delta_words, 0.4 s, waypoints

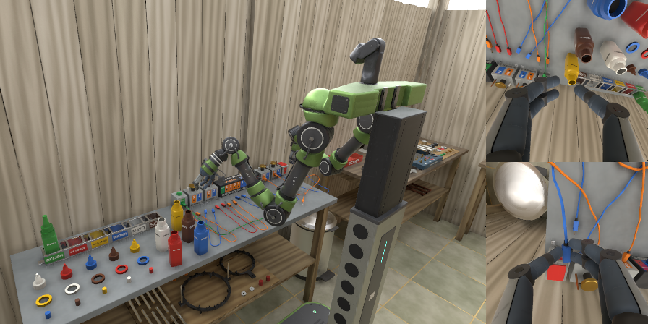R 380 763 1921, -8 100 4, -58 -1 -81, 8, tips 0 -14 144, 12 11 146, -12 11 146. L -156 630 1240, -37 90 25, -61 -3 -79, 22, tips 0 20 145, 12 -19 147, -12 -19 147. Base. Camera 902, 2 38 93, 100 -5 0

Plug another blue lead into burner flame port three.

R left 33 up 175 away 9 tipaway 6 ccw 5 tipright 4 close 8t500516493i500486494m500486494 L right 0 open 1t500500500i500500500m500500500 B500500500
